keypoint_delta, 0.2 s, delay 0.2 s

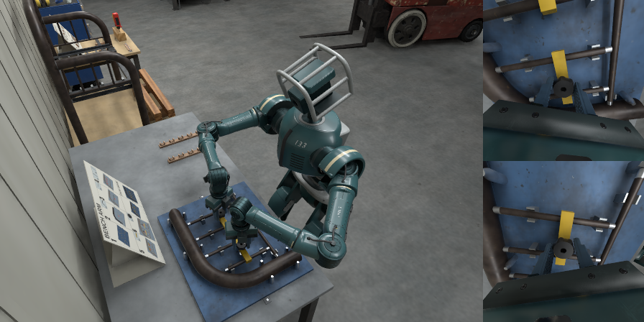R -96 1027 831, 0 100 0, 64 0 77, 39. L -13 1027 683, 0 100 0, 99 0 10, 39. Base. Camera 1100, -1 67 75, 100 1 0

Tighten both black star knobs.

R500499501487500499514500500 L499500500512499491491500509 B500500500
